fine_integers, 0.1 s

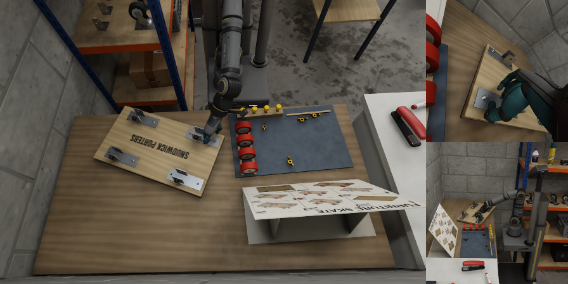R 413 -73 57, -1 -1 -100, 72 -69 0, 18, tips 14 18 90, 14 60 92, 5 36 62. Base. Camera 842 -33 890, -44 -4 -90, 1 100 -5
41315,-7323,5702,28843,12369,-131,1801,1400,1778,9018,1380,6046,9159,531,3631,6243,0,0,0

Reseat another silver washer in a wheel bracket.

41369,-7564,4001,28249,13654,24,1199,1400,2338,8920,1433,5474,8959,524,3653,6173,2,6,2
